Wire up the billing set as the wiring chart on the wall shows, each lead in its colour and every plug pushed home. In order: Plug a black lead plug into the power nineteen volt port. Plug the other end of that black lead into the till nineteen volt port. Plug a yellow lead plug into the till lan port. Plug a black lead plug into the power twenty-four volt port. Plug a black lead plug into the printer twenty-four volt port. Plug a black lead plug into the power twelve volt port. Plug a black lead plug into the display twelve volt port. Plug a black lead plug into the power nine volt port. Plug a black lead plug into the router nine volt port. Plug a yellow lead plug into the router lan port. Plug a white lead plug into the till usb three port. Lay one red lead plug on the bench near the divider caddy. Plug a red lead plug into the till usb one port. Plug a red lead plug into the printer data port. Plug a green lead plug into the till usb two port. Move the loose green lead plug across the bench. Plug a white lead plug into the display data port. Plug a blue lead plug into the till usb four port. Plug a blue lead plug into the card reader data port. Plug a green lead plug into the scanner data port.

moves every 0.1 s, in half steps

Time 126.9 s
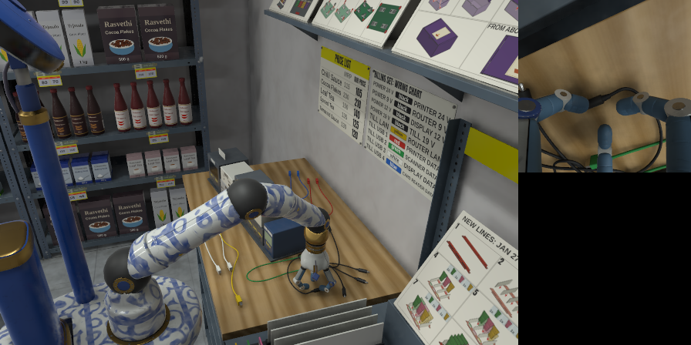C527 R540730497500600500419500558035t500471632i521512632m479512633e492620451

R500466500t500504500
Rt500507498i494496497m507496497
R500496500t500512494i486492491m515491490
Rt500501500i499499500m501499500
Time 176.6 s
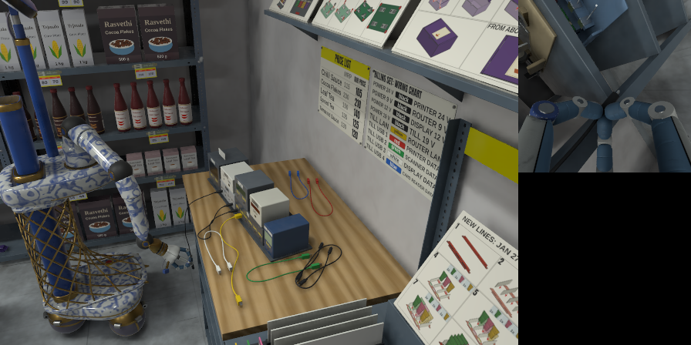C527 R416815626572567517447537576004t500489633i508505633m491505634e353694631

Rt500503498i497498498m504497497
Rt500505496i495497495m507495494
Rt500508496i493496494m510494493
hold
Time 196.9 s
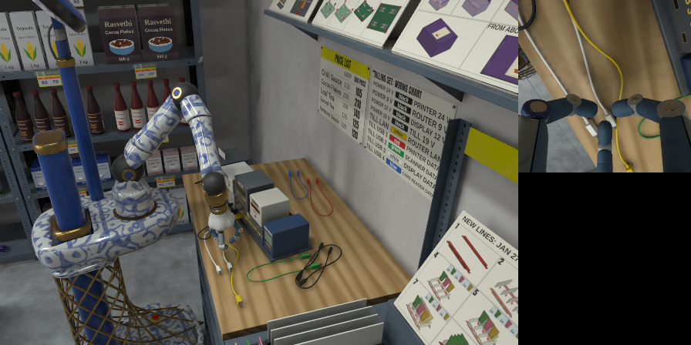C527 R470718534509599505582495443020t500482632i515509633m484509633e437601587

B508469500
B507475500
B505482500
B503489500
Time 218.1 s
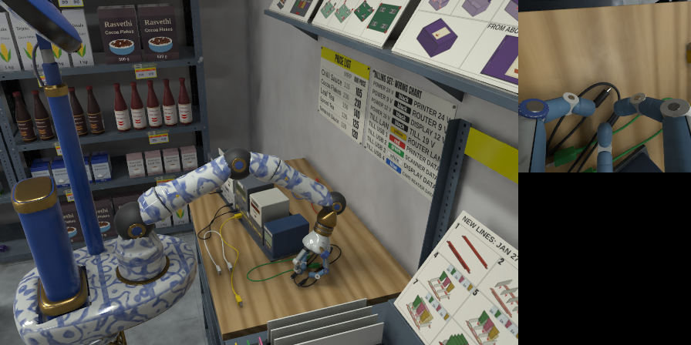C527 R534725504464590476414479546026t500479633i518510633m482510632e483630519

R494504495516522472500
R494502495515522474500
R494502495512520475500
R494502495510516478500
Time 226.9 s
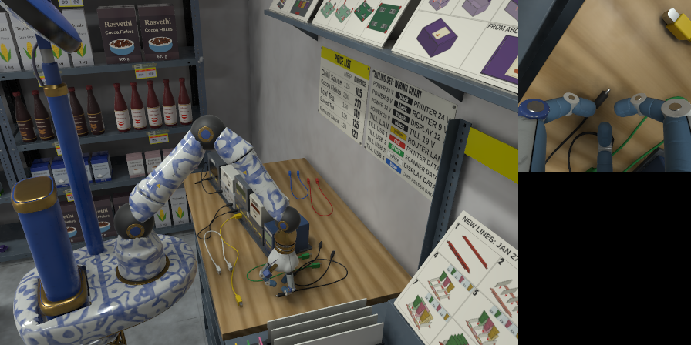C527 R514724490493600500456497590025t500480632i518511632m483510632e466603509

R511504501501484530500t500501500i499499500m501499500e541544511
R509504500499484529500t500502499i497498499m503498499
R508504502499482529500t500499500i500499500m501500500
R508504502498484528500t500502500i497498499m503498499
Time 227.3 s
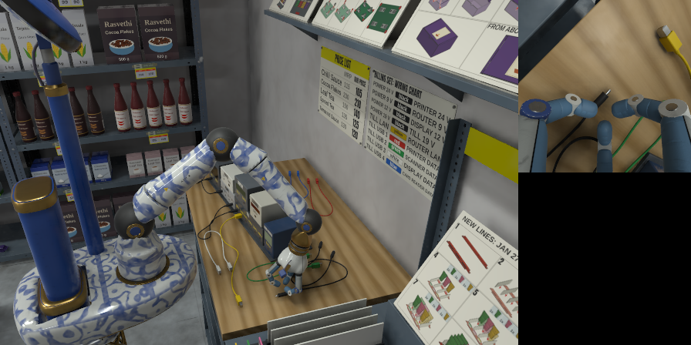C527 R516725490469595498446484583020t500482632i515509631m485509632e474612510

R506504501497486525500t500500501i500500501m499500501
R506504501498486523500t500501500i498499500m502499500
R506504501498486521500t500500501i501501501m498501501
R506504501497488521500
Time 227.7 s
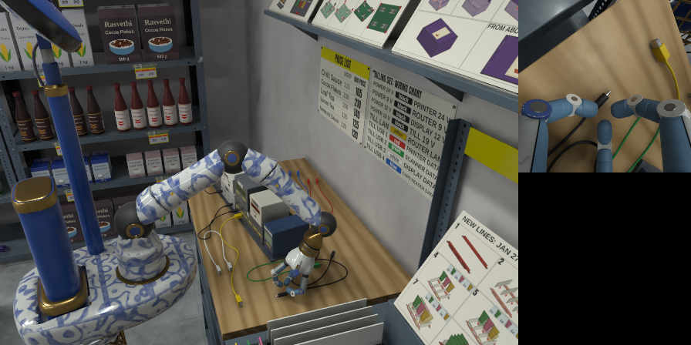C527 R517726490455589493442477578018t500482632i514508632m486508632e481622511

R506504501496488518500
R505504503497490516500
R504502502497492516500
R504504502497492514500
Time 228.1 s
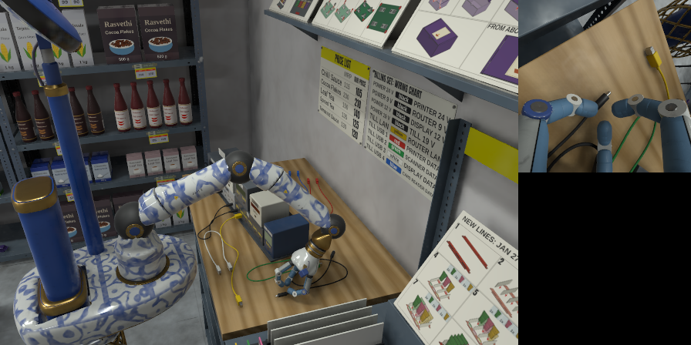C527 R518726490443581486439471574020t500482633i515509632m484509632e485631511

R502508501497492512500
R502514501497494507500
R502520501498498504500
R501522498
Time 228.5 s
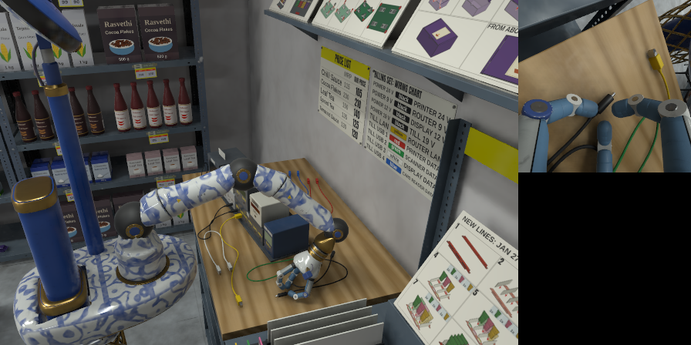C527 R518729490440578482438469572020t500482633i515509632m484509632e487637512

R501518498
R500510500
hold
hold
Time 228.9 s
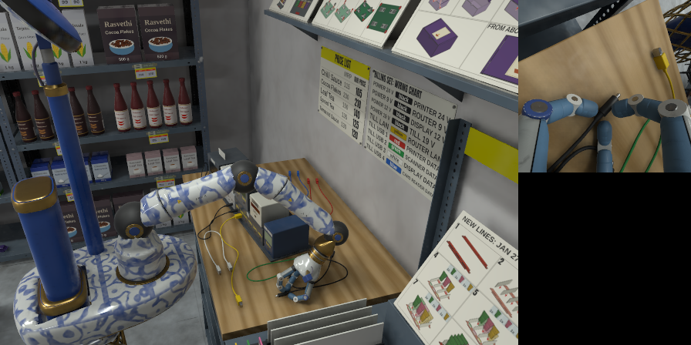C527 R518732490440578482438469572020t500483633i515509632m484509632e488639512

R500502500500498504500t500502500i498499500m502499500
R500502500498498508500t500505500i496498500m504498500
R500504500t500505500
R501504503t500505500i496497500m504498500
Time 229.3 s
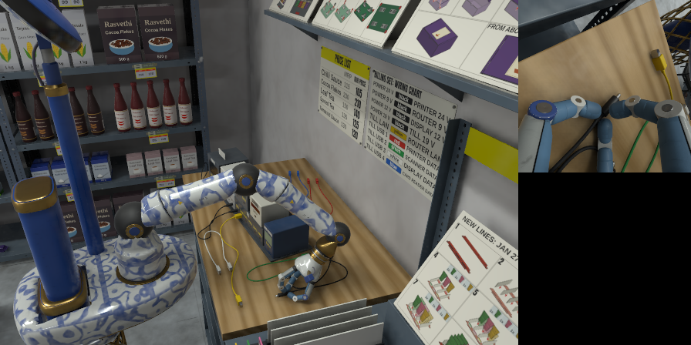C527 R518732490438576481439468572012t500487633i512507632m488508632e489641511

R501504503t500504500i496497500m504497500
Rt500504500i496497500m504497500
Rt500502500i496498500m501498500
Rt500499500i496498500m499499500
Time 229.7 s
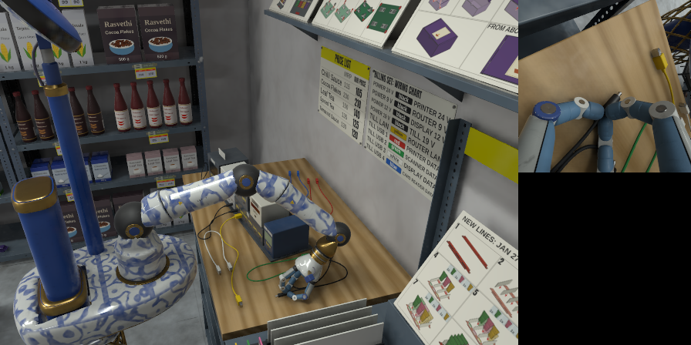C527 R519732490438576481439467572005t500490633i509505633m490507633e489642511

Rt500503498i497499498m503497497
Rt500505496i495497496m506495495
Rt500505497
Rt500505497m507495495
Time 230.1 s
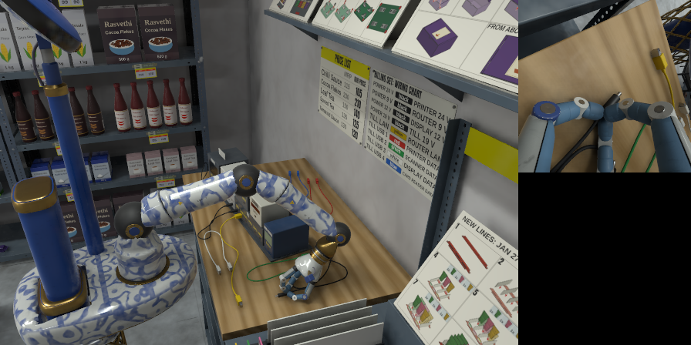C527 R518732490438576481439467572004t500490633i507504631m490507633e489642511

Rt500506496i496498497
Ri496498497m507495494
Rt500506496i495497497m508494494
Rt500507496
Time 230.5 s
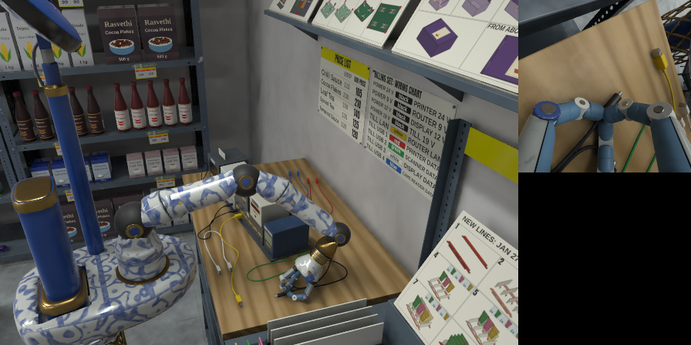C527 R519732490438576481439467572001t500491633i505503630m491507633e489642511

Rt500507495i494496496m509493493
Rt500508495i493496495m510493492
hold
Rt500509494i492495494m511492491
Rt500510493i491495493m512491490e503498490
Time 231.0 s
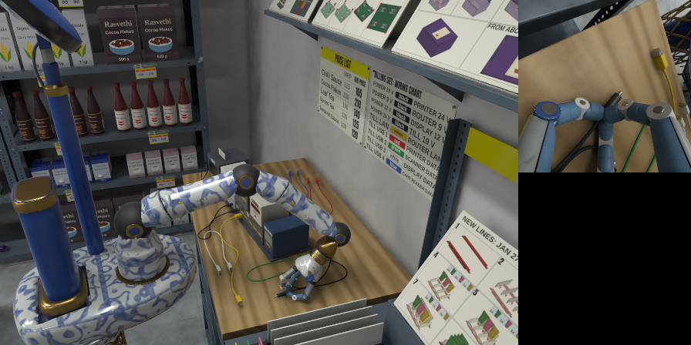C527 R518732490438576481439467572001t500491633i505503630m492507633e489642511

R498502499e505496476
Re504492469
Ri491494493m513490489e504492464
hold
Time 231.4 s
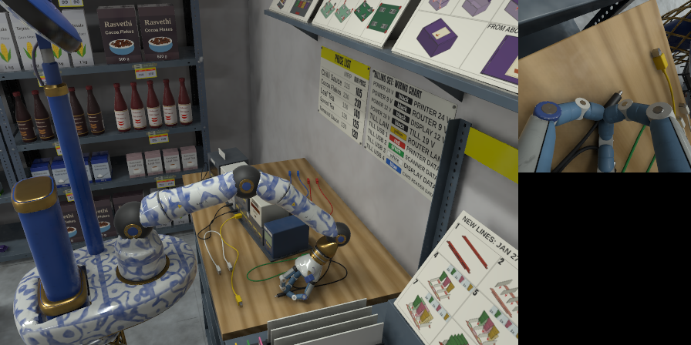C527 R518732490438576481439467572001t500491633i505504630m492507633e490640505

hold
R498500499499502502500
hold
hold
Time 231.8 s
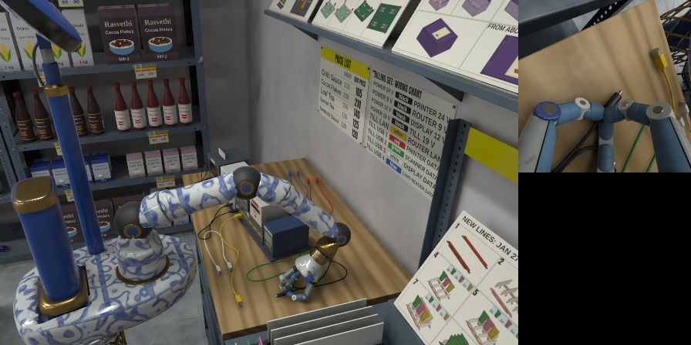C527 R518732490437575482439467572001t500491633i505503630m492507633e490640504

R501488498499500502500t500509493i492495494m511492490
R501474498497500505500t500508495i494496496m509493492
R500458500499502506500
R498446499499506506500
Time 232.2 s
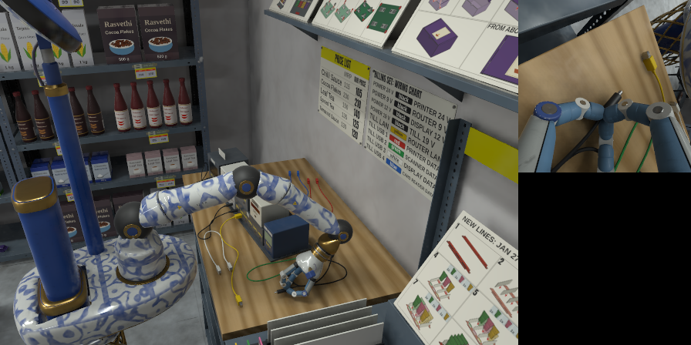C527 R518727490435574481441466573001t500491633i505503631m492507634e489639504

R493434497498516504500
R489426495499524502500t500509494i492495495m511492491
R486422493500530500500t500510493i491494493m512491490
R484420492501534498500t500511492i490494492m513490488
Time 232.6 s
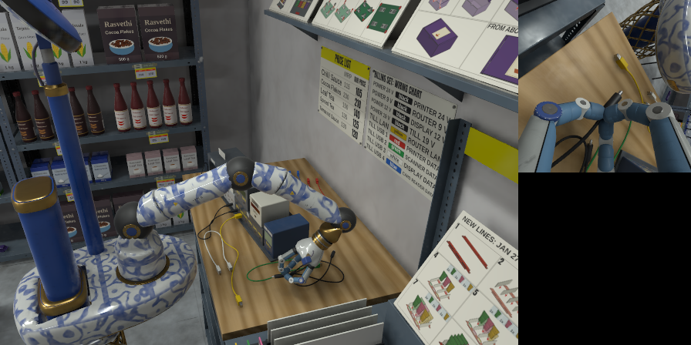C527 R516711489432573492454466582001t500491634i505503631m492507634e486629500

R485418490502536496500
R484418492502536496500
R484422492500538496500
R486424493499538497500
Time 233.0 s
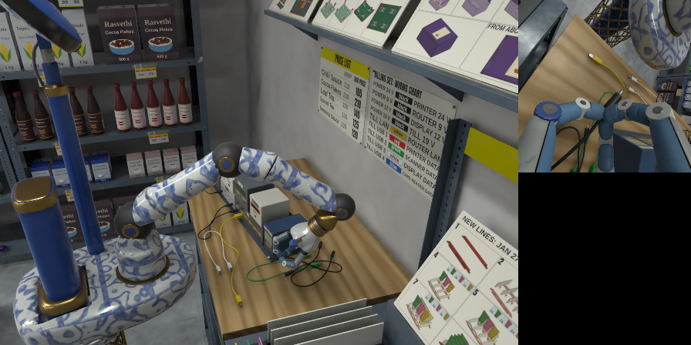C527 R513694488436576511477467592001t500492634i505504631m492507634e479615495

R487428494501536498500
R489432495500536500500
R489438495500536500500e471470491
R490440497502538501500e472470493
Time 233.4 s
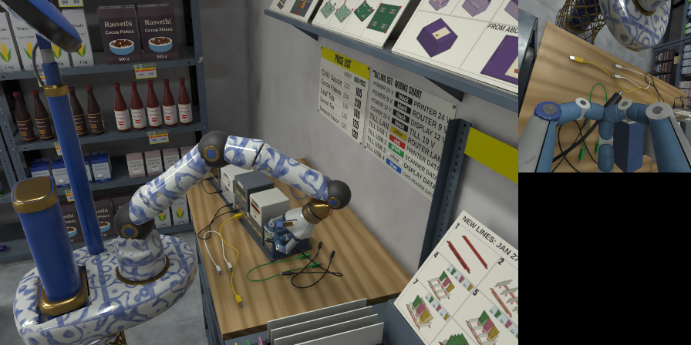C527 R510679488442577528503468595001t500492634i505504631m492507634e471607491

R490442497502538501500e472470489
R491442496501536503500t500510493i491494493m512491489
R491444496499536502500t500509493i492495494m511492490
R490444497500536500500t500508494i493495495m510492491
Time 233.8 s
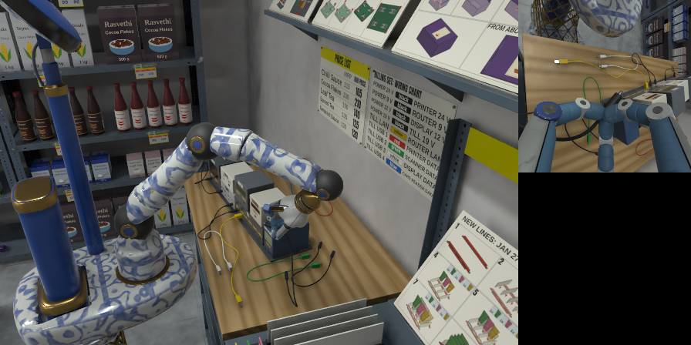C527 R509666487452577543530468590001t500491634i505504631m492507634e464600489

R488442497502538501500
R490442497502536501500
R496442498502536501500
R497438501505536503500
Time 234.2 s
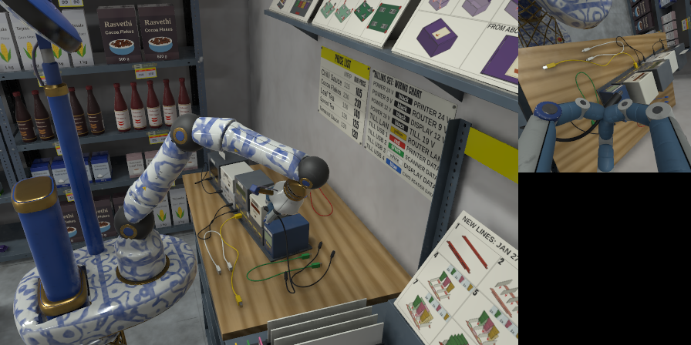C527 R508653487466577555554468578001t500491634i505503631m492507634e456594488

R503436504507536503500
R508434506509536504500t500509494
R514434509513534504500t500510493i492495494m512491490
R516434508513534504500t500511492i490494492m513491488
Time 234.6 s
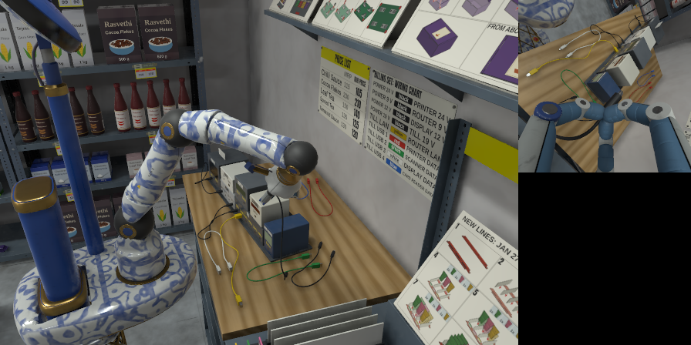C527 R510638489481572567574465558001t500491634i505503631m492507634e450590486

R517434511514534503500m514490488
R517432511517532502500
R517432511517534502500
R519434511516534499500
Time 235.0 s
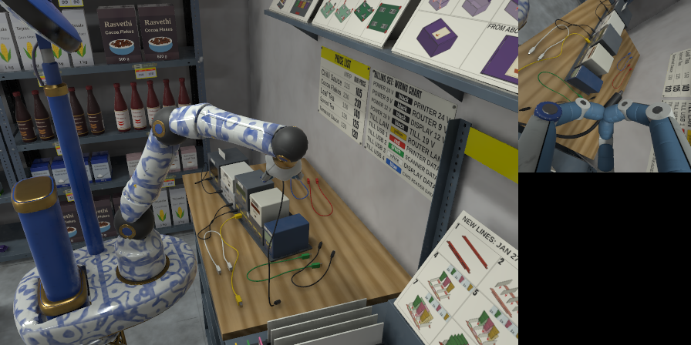C527 R514623491499564577586462533001t500492634i505504631m492507634e446588486

R516432512516534499500
R516432512516534499500
R516432512515534496500
R516432512514534494500
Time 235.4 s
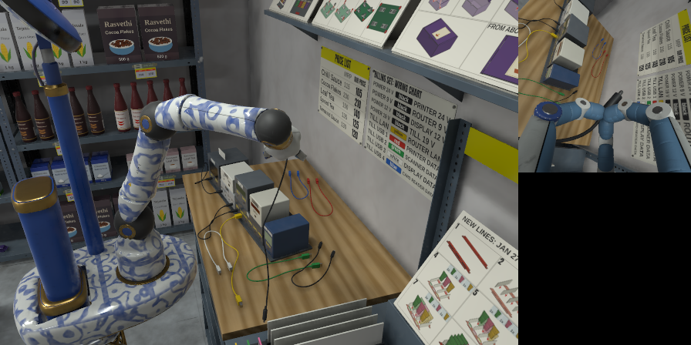C527 R519608494520555581591458505001t500492634i505504631m492507634e438585486

R516434512514534494500
R516438512513532495500
R514448509512526494500
R510460507509520495500
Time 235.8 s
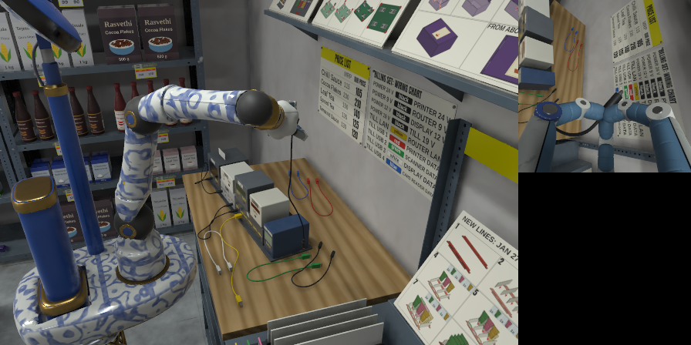C527 R523594497540546579588456481001t500492634i505504631m492507634e429582488

R505478503505512498500t500510493i491494494m512491490
Rt500509494i493495495m511492491
Rm510492491
R500500500
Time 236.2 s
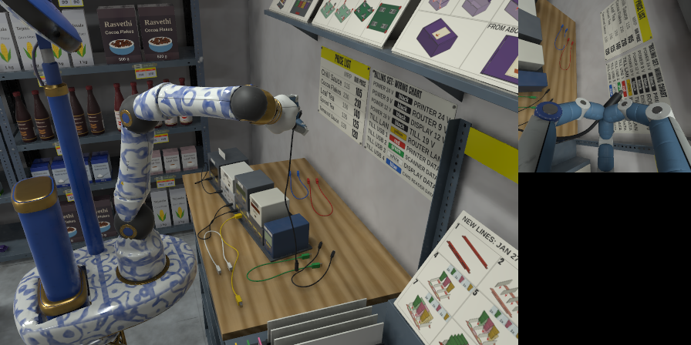C527 R524591497545544578586456475001t500492634i505503631m492507634e427582489

hold
hold
hold
hold
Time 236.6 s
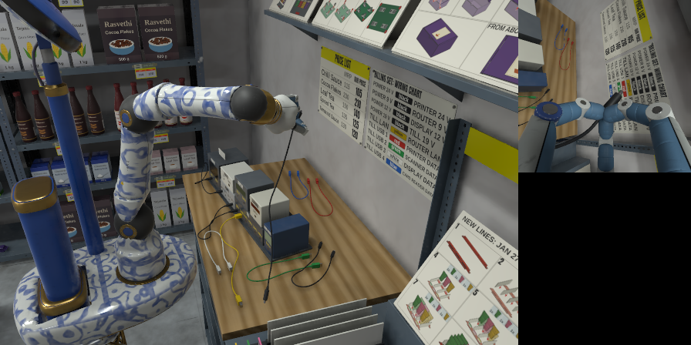C527 R524591497545544578586456475001t500492634i505503631m492507634e427581489

hold
hold
hold
hold
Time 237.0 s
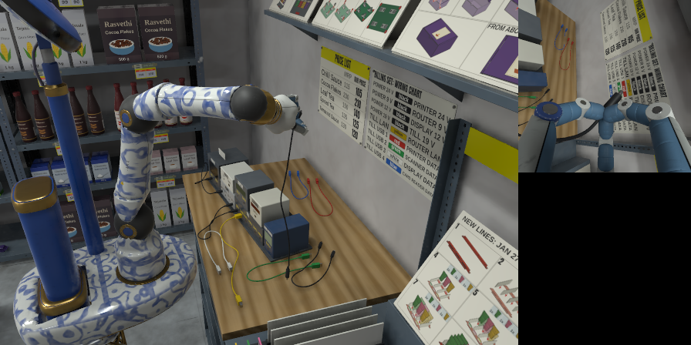C527 R524591497545544578586456475001t500492634i505503631m492507634e427581489

hold
hold
hold
hold
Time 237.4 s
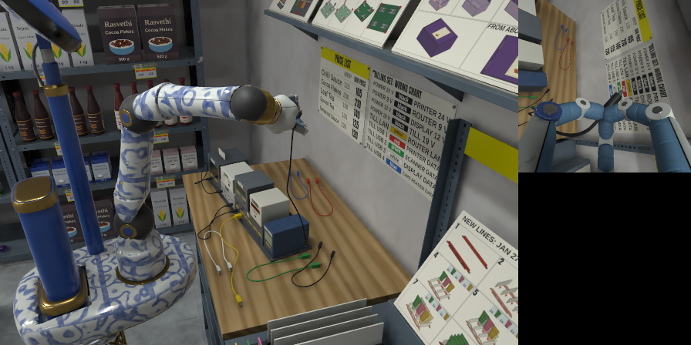C527 R524591497545544578586456475001t500492634i505503631m492507634e427581489

hold
hold
hold
hold
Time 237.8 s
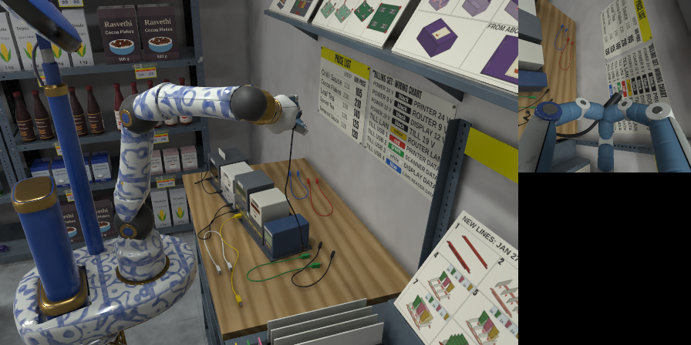C527 R524591497545544578586456475001t500492634i505503631m492507634e427581489

hold
hold
hold
hold
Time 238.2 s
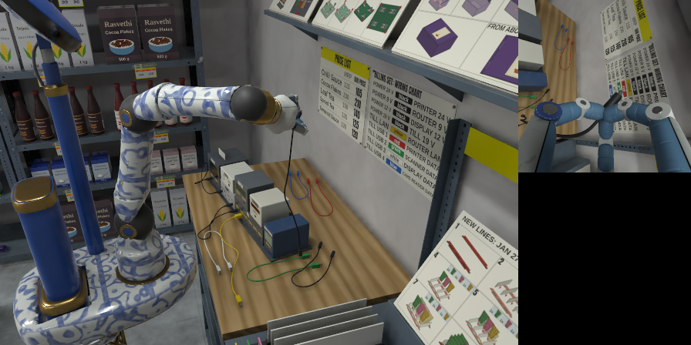C527 R524591497545544578586456475001t500492634i505503631m492507634e427581489

hold
hold
hold
hold
